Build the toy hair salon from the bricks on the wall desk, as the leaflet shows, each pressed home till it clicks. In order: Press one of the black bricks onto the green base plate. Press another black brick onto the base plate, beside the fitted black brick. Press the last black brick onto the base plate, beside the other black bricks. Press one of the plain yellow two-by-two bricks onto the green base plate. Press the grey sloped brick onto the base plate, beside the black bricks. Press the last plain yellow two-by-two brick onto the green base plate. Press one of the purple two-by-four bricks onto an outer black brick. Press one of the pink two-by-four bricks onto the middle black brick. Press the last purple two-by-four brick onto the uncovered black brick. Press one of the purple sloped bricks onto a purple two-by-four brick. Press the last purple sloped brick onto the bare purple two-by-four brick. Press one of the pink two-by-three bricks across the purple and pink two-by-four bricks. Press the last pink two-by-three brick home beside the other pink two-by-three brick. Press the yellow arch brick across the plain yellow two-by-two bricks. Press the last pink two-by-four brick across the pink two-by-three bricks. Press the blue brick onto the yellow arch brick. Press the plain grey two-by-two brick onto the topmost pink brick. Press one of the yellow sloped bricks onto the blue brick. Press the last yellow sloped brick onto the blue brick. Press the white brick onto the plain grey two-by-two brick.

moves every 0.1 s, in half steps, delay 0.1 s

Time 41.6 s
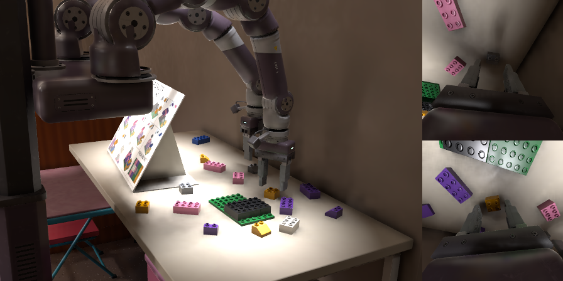C516 R541617540499600500418500557051e517495523 L534612590500600500582500557052e486504580

R496520498
R498510499501500498500
hold
L498498499
R498496499500500500460
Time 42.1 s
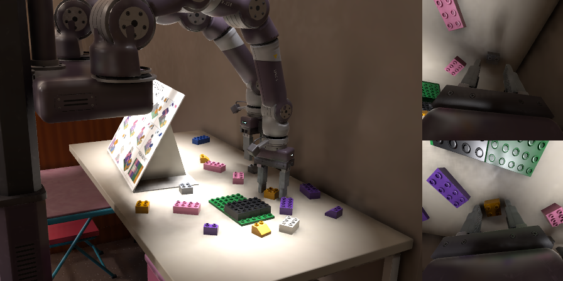C516 R541621540500600500418500557051e517500524 L534612590500600500582500557052e486504580

R498498499500500500460
R497498501500500500460
hold
hold
hold
R498488499
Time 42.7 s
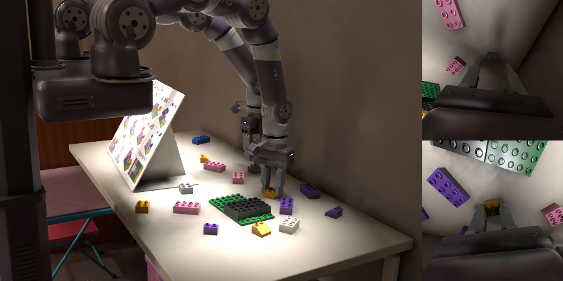C516 R541621540500600500418500557030e517500524 L534612590500600500582500557052e486505580

R496476498
R484472496500508500500
R469472495500516500500
R452476492500524500500
R438484489500532500500
